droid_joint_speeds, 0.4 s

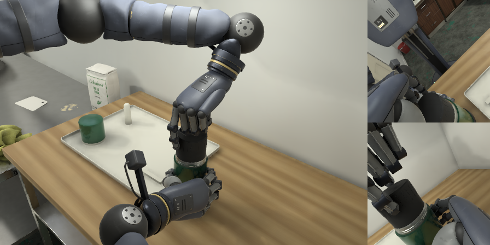R joints 25 27 -67 115 -32 -62 143, 510 19 104, 56 73 -39, 81 -59 5, 65, tips 22 9 125, 23 88 125, 5 88 125, -12 83 121, -28 84 109. L joints 92 5 -95 53 124 -111 -126, 516 27 201, -1 0 -100, 100 3 -1, 44, tips 22 -7 125, 13 -86 125, 6 -45 63, -10 -43 56, -22 -42 51. Torso joints 679. Base. Camera 207 -353 533, 52 68 -52, 80 -60 2

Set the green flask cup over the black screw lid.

[0.00, -0.01, 0.00, -0.01, 0.00, -0.01, -0.01, 0.48, 0.000, 0.000, 0.000, 0.000, 0.000, 0.000, 0.000, 0.000, 0.000, 0.000, 0.000, 0.000, 0.000, 0.000, 0.000, 0.15, 0.34, 0.06, 0.33, 0.26, 0.19, 0.60, 0.34, -0.013, 0.022, 0.001, 0.003, -0.024, 0.000, 0.000, 0.001, 0.020, 0.000, 0.002, 0.017, -0.001, 0.005, 0.018, 0.001, 0.000, 0.000, 0.000]
